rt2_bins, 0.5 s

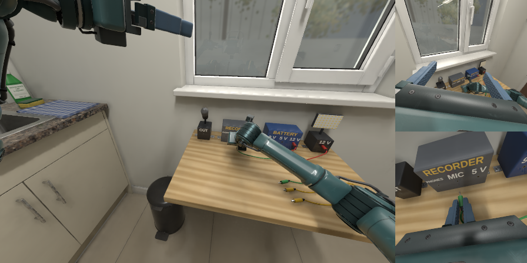R 652 -202 50, 72 -14 -68, -19 -98 -1, 11. L 447 54 468, 70 -71 -11, -72 -68 -18, 110. Base. Camera 120 -1 425, 86 -2 -50, -2 -100 0

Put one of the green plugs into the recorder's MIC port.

0 133 128 126 128 128 122 255 128 128 128 128 128 128 0 128 128 128
